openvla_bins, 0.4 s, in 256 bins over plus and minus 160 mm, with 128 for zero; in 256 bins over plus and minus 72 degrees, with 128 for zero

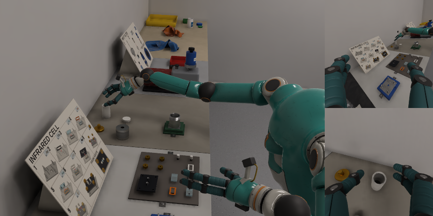R -273 -45 1772, -86 47 23, -12 -61 78, 66, tips 0 -42 146, 12 41 147, -12 41 147. L 112 168 911, -66 -21 72, 73 1 68, 126, tips 0 75 145, 12 -74 147, -12 -74 147. Base. Camera 869, 3 -89 -45

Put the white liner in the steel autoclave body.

127 138 133 129 132 129 133 128 128 128 128 128 128 128 128 128 128 128 128 128 128 128 255 128 128 128 128 128 128 128 128 128 128 128 128
